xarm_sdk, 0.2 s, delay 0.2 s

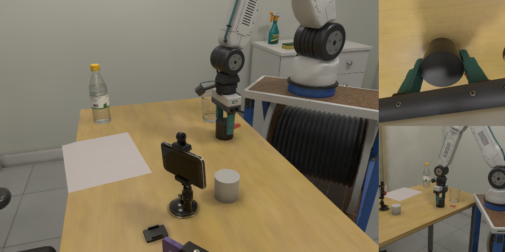R 579 -230 36, 0 0 -100, -61 -79 0, 60. Camera 1437 140 470, -78 -46 -42, -50 86 -1
arm.set_servo_cartesian([579.2, -230.0, 36.2, 180.0, 0.1, -37.4])
arm.set_gripper_position(460)

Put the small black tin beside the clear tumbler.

arm.set_servo_cartesian([579.3, -229.8, 35.0, 180.0, 0.1, -37.7])
arm.set_gripper_position(769)
